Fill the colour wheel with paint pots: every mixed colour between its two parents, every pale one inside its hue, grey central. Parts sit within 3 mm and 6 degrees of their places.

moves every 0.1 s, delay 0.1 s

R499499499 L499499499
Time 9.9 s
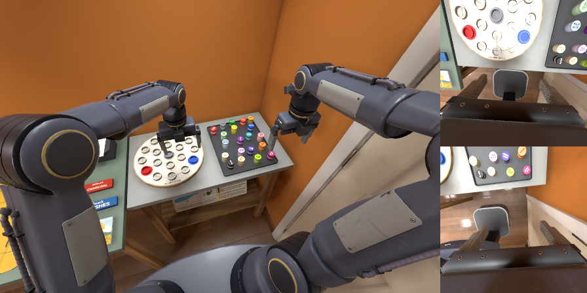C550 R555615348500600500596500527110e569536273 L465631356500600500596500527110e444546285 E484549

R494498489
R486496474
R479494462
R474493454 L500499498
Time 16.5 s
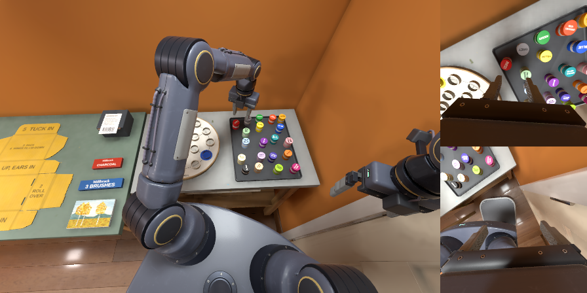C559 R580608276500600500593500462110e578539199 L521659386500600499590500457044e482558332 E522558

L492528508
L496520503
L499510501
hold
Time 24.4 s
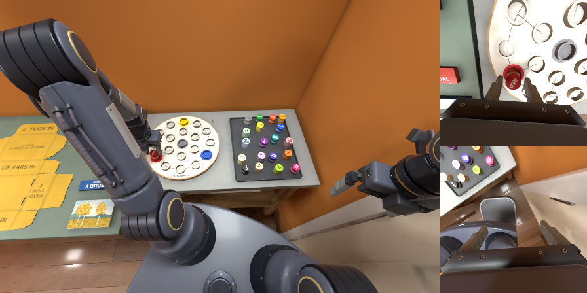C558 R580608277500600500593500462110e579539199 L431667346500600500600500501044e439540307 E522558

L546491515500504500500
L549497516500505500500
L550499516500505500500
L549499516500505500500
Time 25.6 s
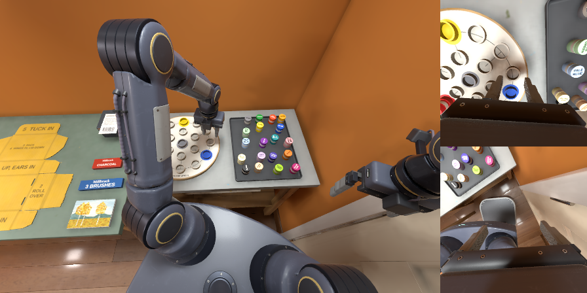C558 R580608277500600500593500462110e579539199 L494664367500600500597500476044e470547323 E522558

L549499516501506500500
L548499516501506499500
L547499515500506499500
L548500516500506500500
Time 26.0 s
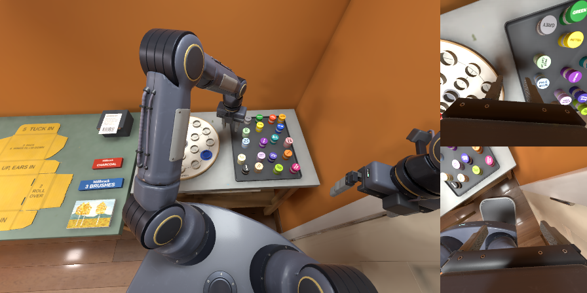C558 R580608276500600500593500462110e578539199 L516663374500600500595500467044e482554327 E522558

L549501516500505500500
L548502516501505500500
L544504514501504499500
L537506512500503499500
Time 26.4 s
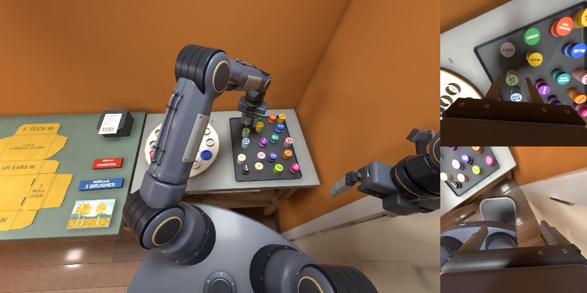C559 R580608276500600500593500462110e578539199 L537664381499600500592500460044e495565332 E522558

L525507509500502499500
L515508505
L506505502
L501502500
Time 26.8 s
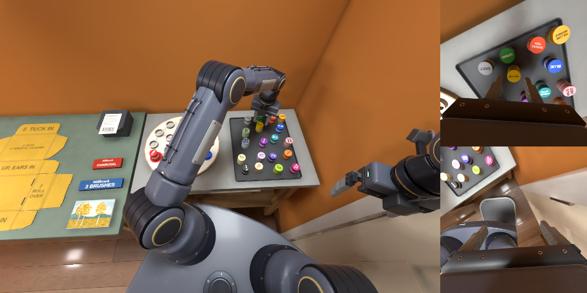C559 R580608276500600500593500462110e578539199 L547668385500600499591500458044e501573333 E522558

hold
hold
hold
L498501499
L496504499
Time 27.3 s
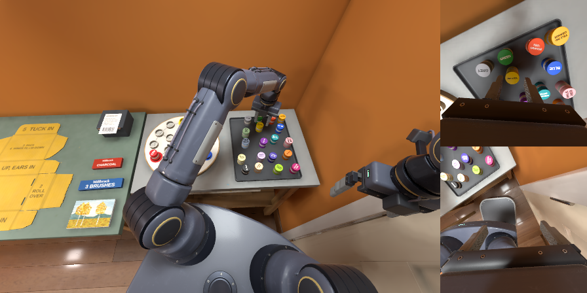C559 R580608276500600500593500462110e578539199 L547669385500600500591500458044e501573334 E522558

L497510500
L498514500
L499516499
L499515499500500500479
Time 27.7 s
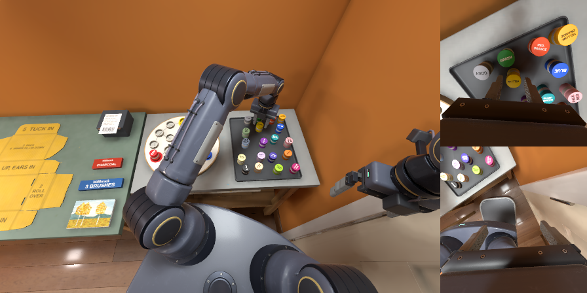C559 R580608276500600500593500462110e578539199 L547674385500600500591500458044e501575335 E522558

L499511499
L499506499
L499502500
hold
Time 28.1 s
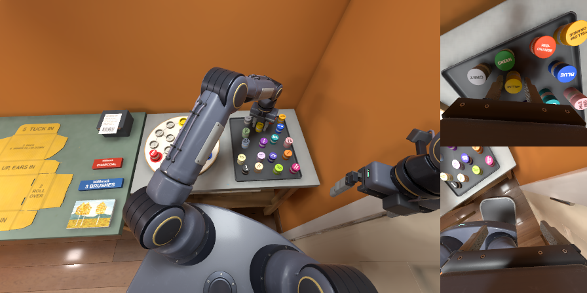C559 R580608276500600500593500462110e578539199 L547678385500600500591500458032e502577335 E522558

hold
L499499499501500500490
L499499499501500500490
hold
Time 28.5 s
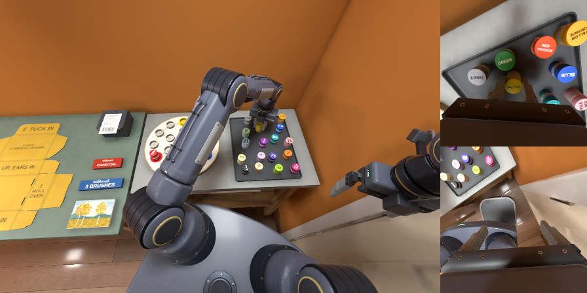C559 R580608276500600500593500462110e578539199 L547678385500600500591500458031e502577335 E522558

hold
L499487499
L498474499
L493464500
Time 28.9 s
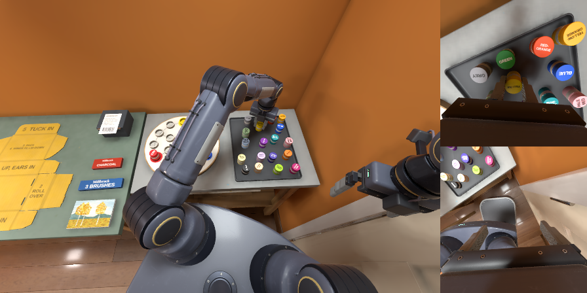C559 R580608276500600500593500462110e578539199 L546672385500600501591500458031e501574334 E522558

L485461501499499500500
L469468503499498500500
L454481505500497500500
L448492506500496500500
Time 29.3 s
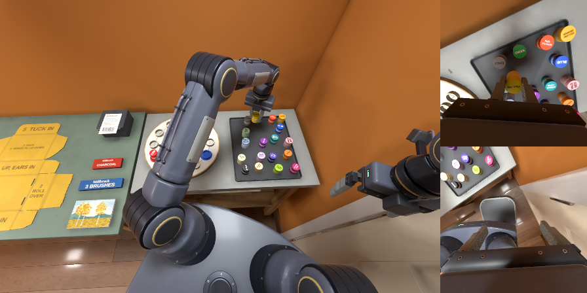C558 R580608276500600500593500462110e578539199 L534659386500600500592500460031e491563332 E522558

L448498505500496500500
L445500506500495501500
L445499506500495501500
L447499505500496500500
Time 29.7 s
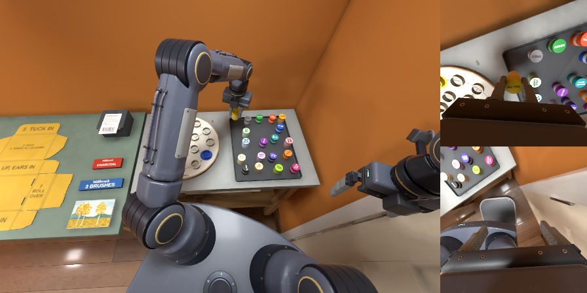C559 R580608276500600500593500462110e578539199 L511659389500600500594500467031e478557332 E522558

L447499505500496500500
L446499506500495500500
L446499506500495500500
L448499505500496500500
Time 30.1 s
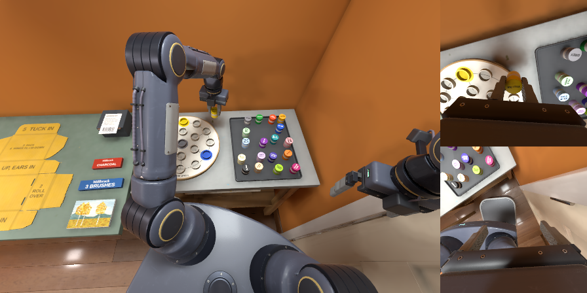C559 R580608276500600500593500462110e579539199 L488659392500600500596500473031e466555332 E522558

L448500505500496501500
L447501506500496501500
L449505505500496500500
L456512504500497500500
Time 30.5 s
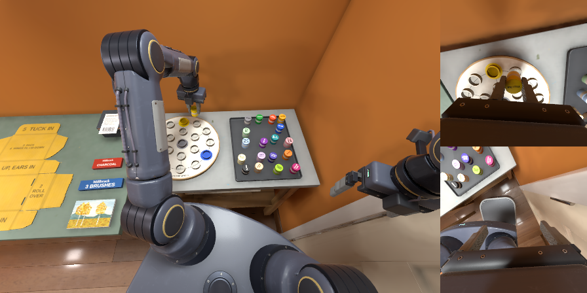C559 R580608276500600500593500462110e579539199 L465660394500600500598500479031e456555332 E522558

L466518503500498500500
L482520502
L494517500
L499509499
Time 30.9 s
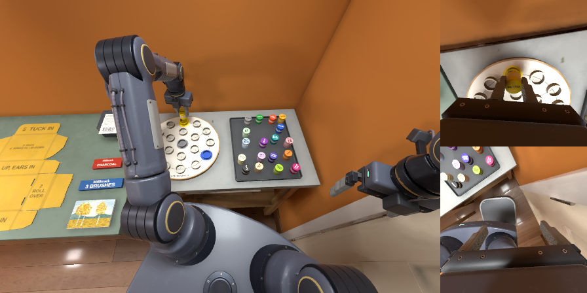C559 R580608276500600500593500462110e579539199 L456669396500600499598500481031e452560336 E522558

hold
hold
hold
L500502499
L500506498
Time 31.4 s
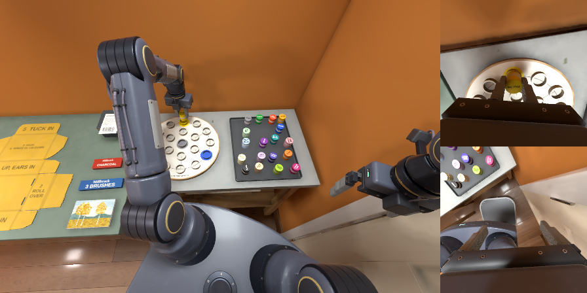C559 R580608276500600500593500462110e579539199 L455670396500600500598500481031e452560336 E522558

L500511498
L500512499
L500512499
hold
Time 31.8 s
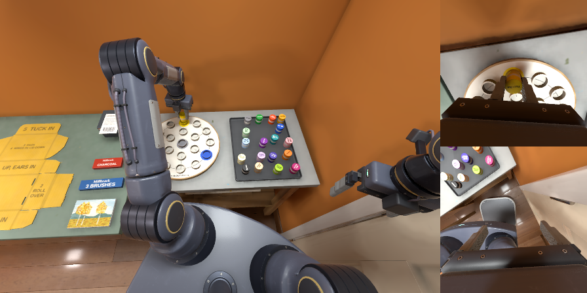C558 R580608277500600500593500462110e579539200 L455671396500600500598500481031e452561338 E522558

hold
L500503499
L500495499
L500493499
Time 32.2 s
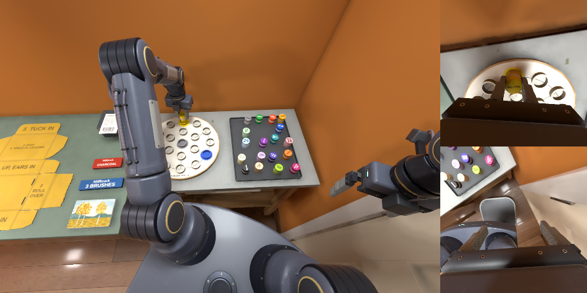C559 R580608276500600500593500462110e579539199 L455670395500600500598500481031e452560336 E522558

hold
hold
hold
L499501499
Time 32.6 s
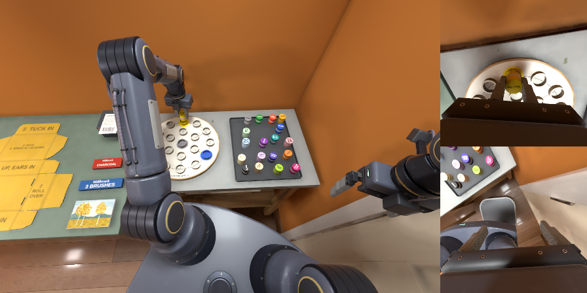C559 R580608276500600500593500462110e579539199 L455669395500600500598500481031e452560336 E522558

L499504499
L499509499
L500512499
L500511499
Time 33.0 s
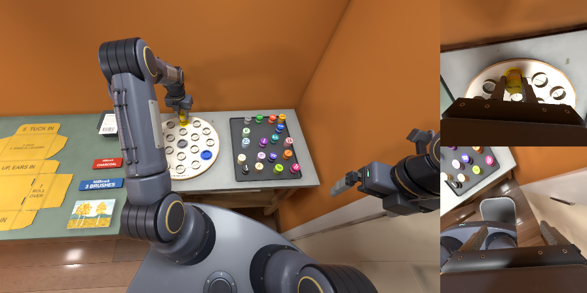C558 R580608277500600500593500462110e579539199 L455671396500600500598500481031e452561337 E522558

hold
hold
L500502499
L500495499
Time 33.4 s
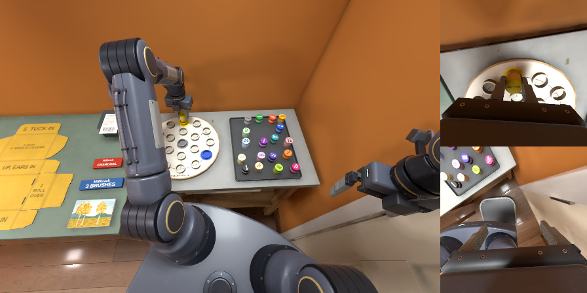C558 R580608277500600500593500462110e579539199 L455671396500600500598500481031e452561337 E522558

L500493499
hold
hold
hold
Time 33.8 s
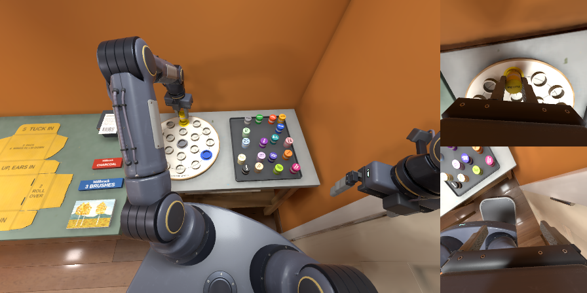C559 R580608276500600500593500462110e579539199 L455669395500600500598500481031e452560336 E522558

L499499496
L499499493
L499498495
hold
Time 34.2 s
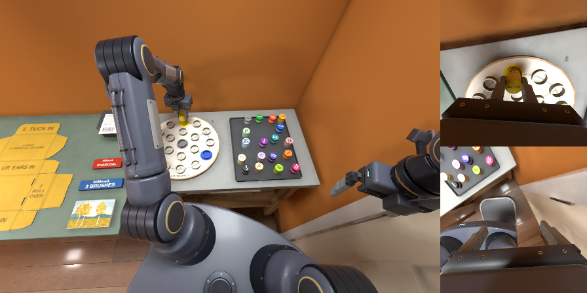C559 R580608276500600500593500462110e579539199 L455669394500600500598500481031e451559335 E522558

hold
hold
L500503499
L500506499
L500510499
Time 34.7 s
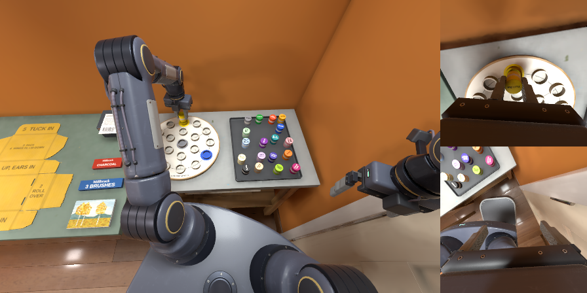C559 R580608276500600500593500462110e579539199 L455670394500600500598500481031e451560336 E522558

L500512499
L500508499
L500502499
hold
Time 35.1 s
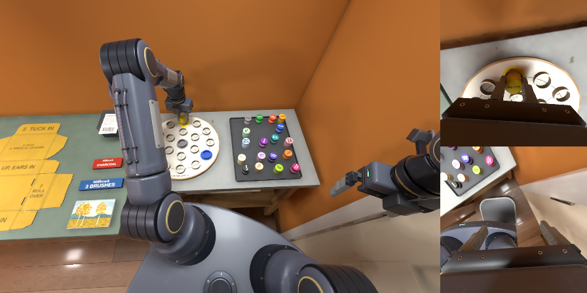C559 R580608276500600500593500462110e579539199 L455674394500600500598500481031e452562337 E522558

hold
L500500499500500500513
hold
hold
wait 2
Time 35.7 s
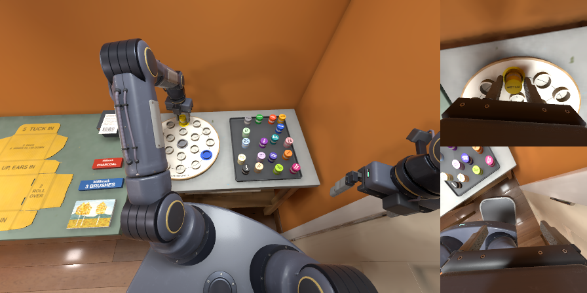C559 R580608276500600500593500462110e579539199 L455674394500600500598500481044e452562337 E522558

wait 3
L500484500
L503470499
L520471497501501500500
L539482495501503500500
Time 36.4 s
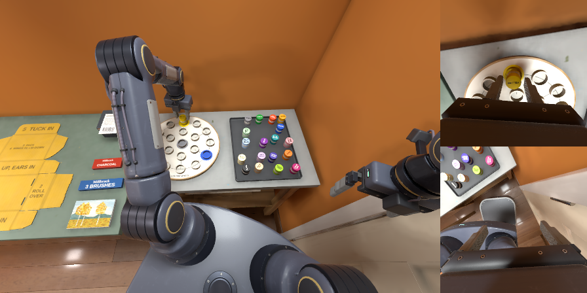C559 R580608276500600500593500462110e579539199 L455668394500600500598500481044e452558334 E522558

L550491495501504500500
L552496494501504499500
L554499494501505499500
L554499494501505499500
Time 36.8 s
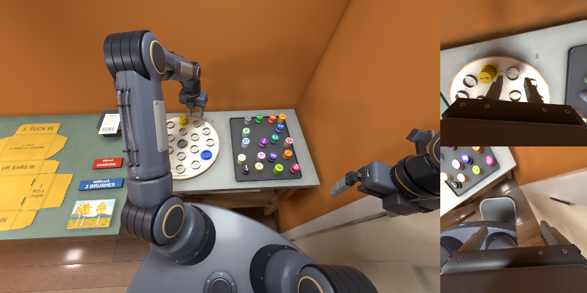C559 R580608276500600500593500462110e579539199 L478663392501600501597500475044e463555332 E522558

L553500494502505499500
L552499494502505499500
L553499495502506499500
L554499495502506499500
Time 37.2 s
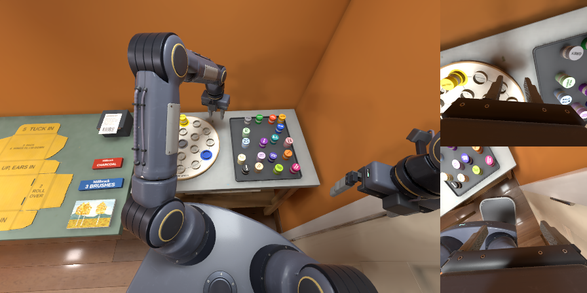C559 R580608276500600500593500462110e579539199 L501663389502600504595499468044e474556332 E522558

L553500494501506499500
L552499494501506499500
L552499494502506499500
L553499494502506499500
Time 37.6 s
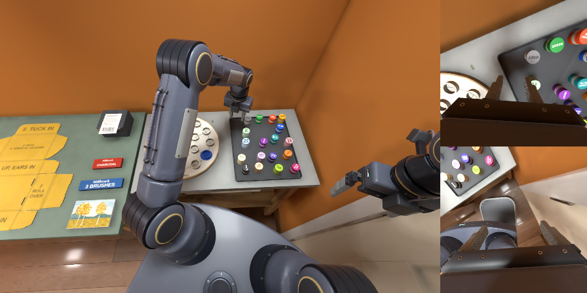C559 R580608276500600500593500462110e578539199 L525663387503600505591499459044e487560332 E522558

L553500495502505499500
L552500495502505499500
L552500494501505499500
L551501494501505499500
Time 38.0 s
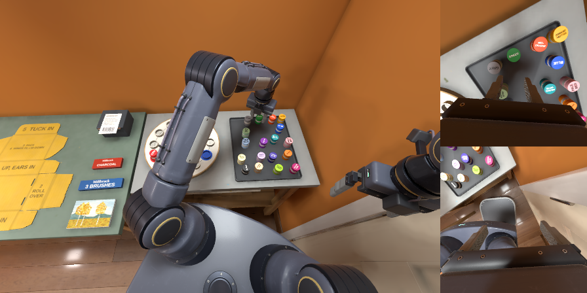C559 R580608276500600500593500462110e578539199 L549663385505600508587500451044e500568331 E522558

L547503495501504500500
L541506496501503500500
L529508497501502499500
L516509498
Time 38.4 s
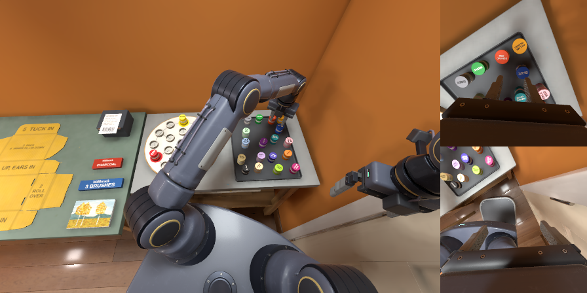C559 R580608276500600500593500462110e578539199 L568666383505600508585500447044e511579329 E522558

L507505498
hold
L499499500
hold
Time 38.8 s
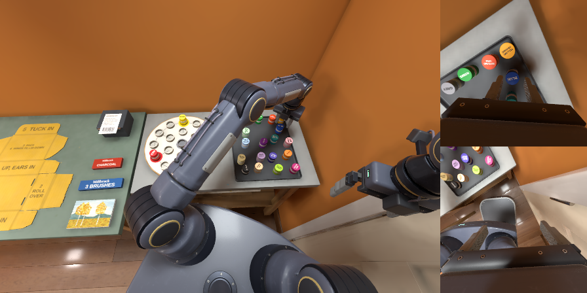C558 R580608276500600500593500462110e578539199 L571668383506599509584500446044e513581329 E522558

L498501500
L498506500
L498512501
L498518501
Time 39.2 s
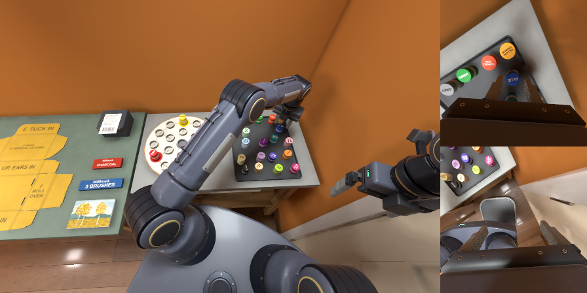C558 R580608276500600500593500462110e578539199 L571671383506599509584500446044e513583330 E522558

L499520500500500500479
L499514499
L499508499
hold
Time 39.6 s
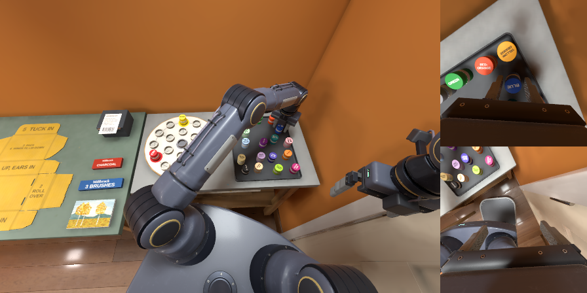C559 R580608276500600500593500462110e578539199 L571677383505599508584500446044e514586331 E522558

hold
L499499500501500500468
hold
hold
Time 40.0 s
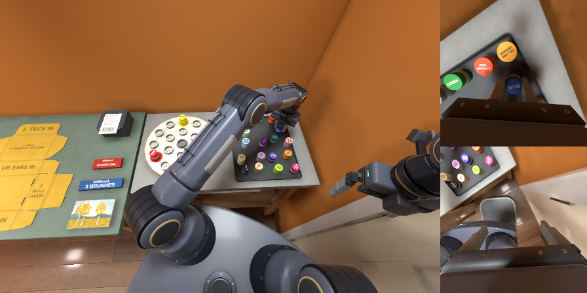C559 R580608276500600500593500462110e578539199 L571678383505599509584501446031e514586331 E522558

hold
hold
hold
L498499499
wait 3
L499487499
